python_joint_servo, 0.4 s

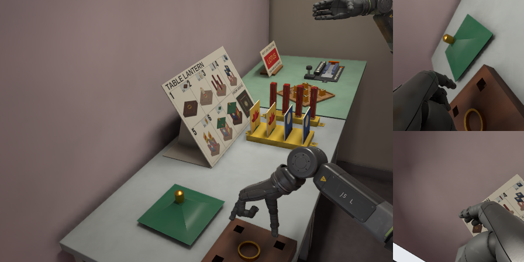R joints 39 55 7 114 -83 54 -101, 442 -250 492, 16 99 3, 99 -17 3, 96, tips 15 -12 123, 21 106 124, 4 106 125, -13 107 122, -28 104 102. L joints 28 60 -21 105 37 -75 12, 493 444 102, 4 36 -93, -100 9 -1, 70, tips 15 11 123, 15 -104 124, 6 -44 74, -10 -40 66, -22 -39 60. Torso joints 382. Base. Camera 288 1020 725, 44 -75 -49, -88 -46 -9
right.servo_j([0.673, 0.968, 0.116, 1.995, -1.456, 0.937, -1.763])
right.gripper.move(0.096)
right.move_thumb(0.015, -0.012, 0.123)
right.move_index(0.021, 0.106, 0.124)
right.move_middle(0.004, 0.106, 0.125)
right.move_ring(-0.013, 0.107, 0.122)
right.move_little(-0.028, 0.104, 0.102)
left.servo_j([0.486, 1.043, -0.368, 1.835, 0.642, -1.307, 0.216])
left.gripper.move(0.070)
left.move_thumb(0.015, 0.011, 0.123)
left.move_index(0.015, -0.104, 0.124)
left.move_middle(0.006, -0.044, 0.074)
left.move_ring(-0.010, -0.040, 0.066)
left.move_little(-0.022, -0.039, 0.060)
torso.move(0.382)
base.move(0.000, 0.000, 0.000)

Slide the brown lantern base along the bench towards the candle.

left.servo_j([0.462, 1.011, -0.401, 1.894, 0.571, -1.337, 0.272])
left.move_thumb(0.015, 0.012, 0.123)
left.move_index(0.015, -0.105, 0.124)
left.move_little(-0.021, -0.039, 0.059)
